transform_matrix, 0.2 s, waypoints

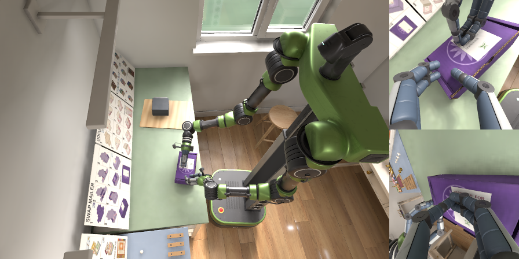R 486 -1 74, 8 64 -77, -4 -77 -64, 0, tips 0 -8 145, 12 0 145, -12 0 145. L 437 70 71, 68 -40 -61, -70 -62 -37, 19, tips 0 2 143, 12 -34 147, -12 -34 146. Base. Camera 488 547 1387, -4 -53 -85, -100 -2 6
right matrix: 0.996 -0.037 0.078 0.486 -0.079 -0.766 0.638 -0.001 0.035 -0.642 -0.766 0.074; gripper: 0.000; thumb: 0.000 -0.008 0.145; index: 0.012 0.000 0.145; middle: -0.012 0.000 0.145
left matrix: 0.227 -0.695 0.682 0.437 -0.675 -0.617 -0.404 0.070 0.702 -0.368 -0.610 0.071; gripper: 0.019; thumb: 0.000 0.002 0.143; index: 0.012 -0.034 0.147; middle: -0.012 -0.034 0.146
base: 0.000 0.000 0.000

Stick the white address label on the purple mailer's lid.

right matrix: 0.997 -0.041 0.070 0.475 -0.077 -0.763 0.641 0.000 0.027 -0.645 -0.764 0.067; thumb: 0.000 -0.005 0.144; index: 0.012 0.002 0.146; middle: -0.012 0.002 0.146
left matrix: 0.231 -0.697 0.679 0.438 -0.676 -0.617 -0.403 0.070 0.700 -0.365 -0.614 0.067; gripper: 0.021; thumb: 0.000 0.005 0.144; index: 0.012 -0.035 0.147; middle: -0.012 -0.034 0.147
